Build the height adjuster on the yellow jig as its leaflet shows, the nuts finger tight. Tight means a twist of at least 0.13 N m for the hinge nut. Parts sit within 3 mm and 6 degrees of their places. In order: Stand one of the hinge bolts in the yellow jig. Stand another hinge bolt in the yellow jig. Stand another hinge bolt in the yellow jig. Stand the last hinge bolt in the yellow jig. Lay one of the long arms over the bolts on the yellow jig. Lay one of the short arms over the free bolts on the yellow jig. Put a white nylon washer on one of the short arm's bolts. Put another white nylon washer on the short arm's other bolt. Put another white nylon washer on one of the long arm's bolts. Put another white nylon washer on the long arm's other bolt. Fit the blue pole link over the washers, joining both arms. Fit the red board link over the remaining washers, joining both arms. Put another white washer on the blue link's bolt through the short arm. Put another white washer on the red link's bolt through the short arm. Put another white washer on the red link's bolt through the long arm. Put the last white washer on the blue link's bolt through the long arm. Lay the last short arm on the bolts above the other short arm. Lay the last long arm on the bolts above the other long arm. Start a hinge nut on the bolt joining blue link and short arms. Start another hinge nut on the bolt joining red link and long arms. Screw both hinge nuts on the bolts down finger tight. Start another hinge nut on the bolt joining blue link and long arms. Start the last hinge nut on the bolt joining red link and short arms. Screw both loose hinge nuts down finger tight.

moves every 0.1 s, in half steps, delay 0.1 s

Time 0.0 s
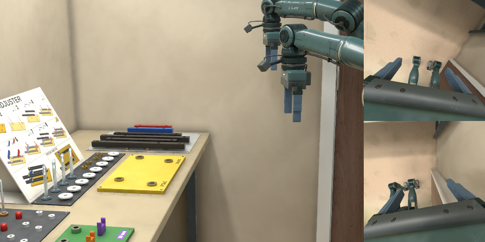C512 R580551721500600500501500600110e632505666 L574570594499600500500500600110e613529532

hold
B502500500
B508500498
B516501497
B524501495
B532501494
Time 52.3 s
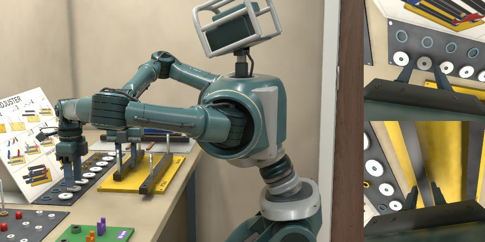C512 R453618645499600500598500481035e482545713 L419618606500600500518500598051e458554543

R449478548500520500500
R430504568500528500500
R423520573500532500500
R429528565500528500500
R440530557500524500500
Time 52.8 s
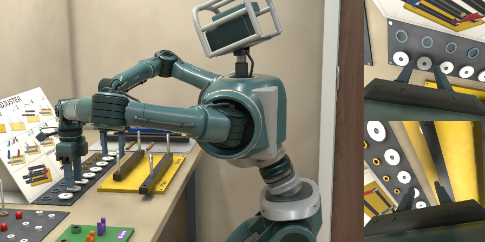C512 R439613659499600499593500462051e484546718 L419618606500600500518500598051e458554543

R460526540500516500500
R480518517502508501500e498504499
R496512503
hold
R500500500
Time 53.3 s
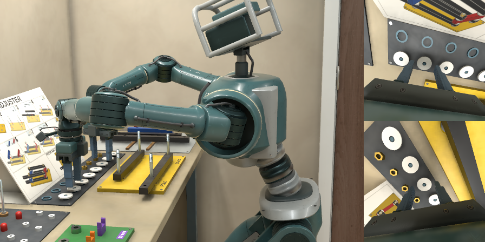C512 R430619668500600500587500450051e483549719 L419618606500600500518500598051e458554543

hold
hold
R498508499499498502500 L500508500500498500500
R498518499 L500516500
R500522500 L500520500
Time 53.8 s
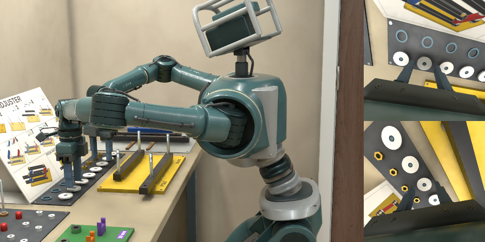C512 R430620668499600500587501451051e483550719 L419619606500600500517500598051e458554543

R500520500498500499500 L500518500502500501500
R500512500 L500512500
R500504500 L500504500
hold
R500500500500500500477 L500500500500500500476
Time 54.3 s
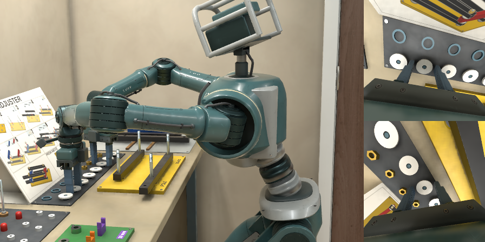C512 R430624668499600499587500451051e482552720 L419623606499600501517499599051e457556542

L500500500
hold
hold
hold
hold
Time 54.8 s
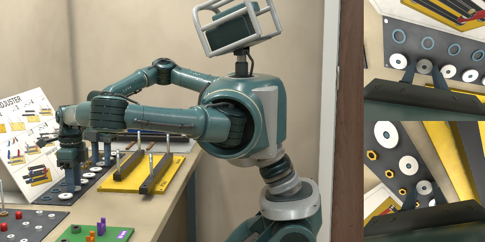C512 R430624668499600499587500451037e482552719 L419623606499600501517499599039e457556542

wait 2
R500492500 L500492500
R502482501 L502480501
R511468505500504500500 L510466507
R523456512500508500500 L522454513e505474503
R540442522500516500500 L543444526e508462506
R558436531500522500500 L558438536
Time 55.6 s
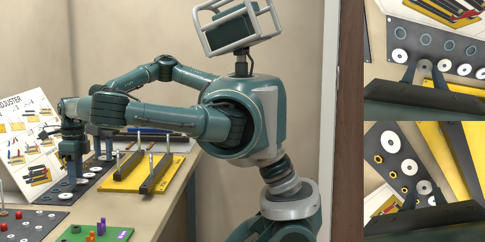C512 R432617669499600499586500449037e485548722 L422616608499600501517499599039e458552542

R565436535501524498500 L565434539
R567436536501524498500e556460544 L567436540
R571440538501526498500e563464545 L569442541
R571452538501528498500e563474545 L569452541
R562474533501524498500 L562474538498500499500
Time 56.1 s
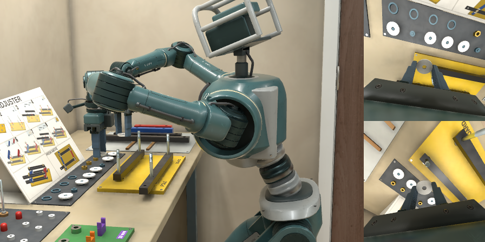C512 R450600678498600499572501431037e500538735 L439599618499600501517499599039e461542546

R546494525499518497500 L546494528
R524506514 L526506515
R507508504500502500500 L509508504
R500506500 L500506500
hold
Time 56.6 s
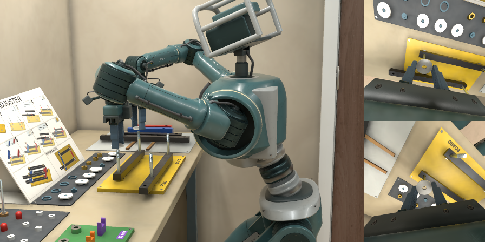C512 R460597683499600499562500421037e509537742 L450596624499600500517500599039e460539550

hold
R500500500
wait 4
R500504500 L500504500
R500506500501500498500 L500508500
R500512500 L500512500
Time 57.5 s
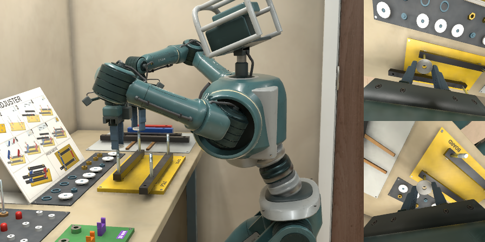C512 R460598684499600499562500421037e509537742 L450597624499600500517500599039e460539550

R501516498 L500516500
R501514498 L500514500
R500510500 L501510498502500501500
L501506498
R500502500
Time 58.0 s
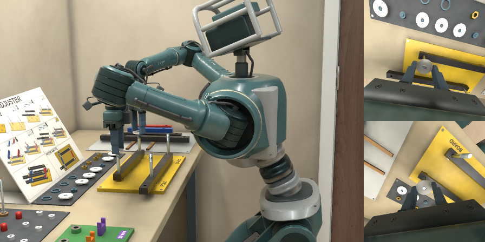C512 R460601683500600499562500421037e508538742 L450600624499600501517500599039e460540550

hold
hold
R500512500 L500514500
R500528500 L500528500
R500546500 L500546500e493514505
R500558500 L500558500e491518504
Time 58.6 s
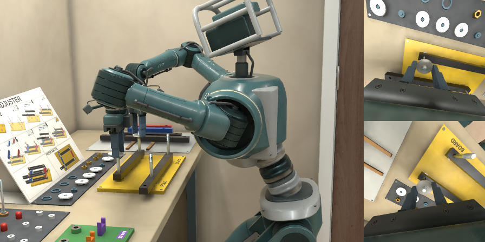C512 R460604683500600499562500421037e507540742 L450603624499600501517499599039e459542550

R500554500 L500554500
R500542500 L500540500
R500524500 L500524500
R500512500 L500512500
hold
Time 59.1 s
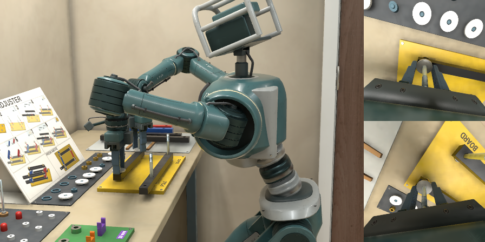C512 R460617683500600499562500421037e504544742 L450616624499600501517499599039e457547551

hold
R500500500500502500515 L500502500500500500512
hold
hold
hold
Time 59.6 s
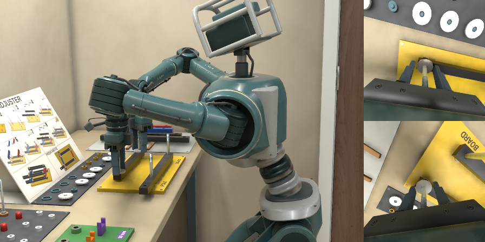C512 R461617683499600499561500421050e504545742 L450616624498600501517500599050e457547551

hold
R499492502 L500494500
R499480502e507486499 L494484504
R497464501 L467480517
R495446502 L437486531
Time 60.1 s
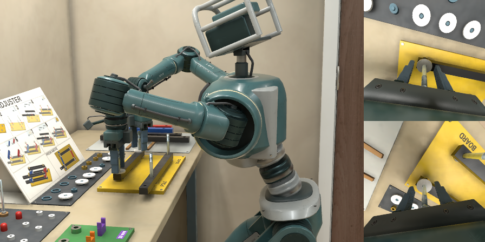C512 R460614684500600499561500421052e505543742 L448614625499600501517499599051e457546551

R490428506500502500500 L419502540
R481416511500504500500 L411514543e483516561
R463428520500508500500 L420520538500500500500
R450460529501512498500 L441522529
R444514532501514498500 L468520515
